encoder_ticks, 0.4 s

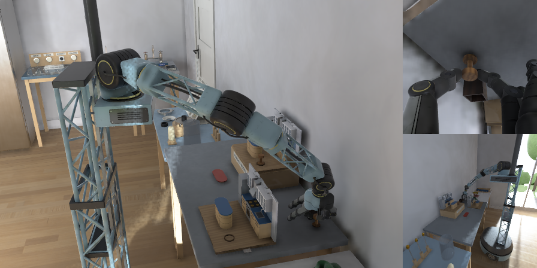R joints 42 96 46 66 -42 35 -165, 826 -112 57, 15 40 -91, -94 33 -1, 26, tips 0 -26 176, 30 110 169, 0 23 178, -30 109 169. Torso joints 895. Base. Camera 301 -1463 1046, 3 92 -40, 100 -5 -3
2528,3143,2573,2802,1565,2448,167,26,0,-26,176,30,110,169,0,23,178,-30,109,169,895,0,0,2048

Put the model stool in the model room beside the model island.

2536,3108,2573,2837,1569,2449,184,11,0,-16,173,30,99,175,0,7,173,-30,104,173,895,0,0,2048
